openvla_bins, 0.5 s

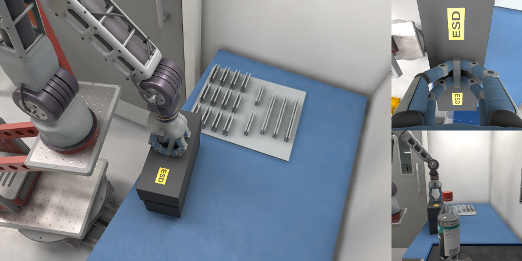R -68 41 833, 1 55 84, 98 18 -12, 7, tips 19 -11 146, 18 12 146, -18 12 146, -18 -11 146. Base. Camera 916, 0 -54 -84

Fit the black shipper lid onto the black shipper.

128 133 136 128 128 128 0 128 128 128 128 128 128 128 128 128 128 128 128 128 128 128
